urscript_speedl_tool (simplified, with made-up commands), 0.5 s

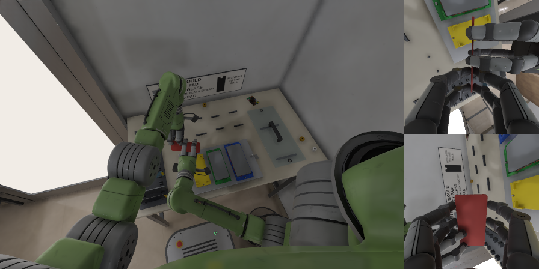R -49 683 359, 7 35 93, -3 94 -35, 55, tips 18 -36 146, 18 35 146, -18 35 146, -18 -36 147. L -109 662 377, -3 93 -35, -8 -36 -93, 0, tips 18 7 144, 18 -6 144, -18 -6 144, -18 7 144. Base. Head -15 58. Camera 824, 0 85 53, 100 0 0

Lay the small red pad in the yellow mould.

right: speedl(in_tool([0.000, 0.000, 0.000, 0.00, 0.00, 0.00]), a=5)
right: rq_move(174)
right: set_thumb([0.000, 0.000, 0.000])
right: set_index([0.000, 0.000, 0.000])
right: set_middle([0.000, 0.000, 0.000])
right: set_ring([0.000, 0.000, 0.000])
left: speedl(in_tool([0.000, 0.000, -0.013, 0.00, 0.00, 0.00]), a=5)
left: rq_move(225)
left: set_thumb([0.000, 0.033, 0.009])
left: set_index([0.000, -0.039, 0.013])
left: set_middle([0.000, -0.044, 0.015])
left: set_ring([0.000, 0.041, 0.014])
set_base([0.000, 0.000, 0.000])
set_head([0.00, 0.00])
